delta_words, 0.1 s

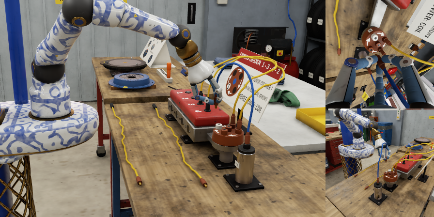R 187 378 1255, 52 85 6, 85 -52 6, 12, tips 0 -14 144, 12 7 144, -13 7 144. Base. Camera 1437, 1 31 95, 100 -2 0

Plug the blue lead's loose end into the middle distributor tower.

R right 26 down 9 away 2 ccw 6 tipright 4 close 12t500505497i488497494m512496494 B500500500
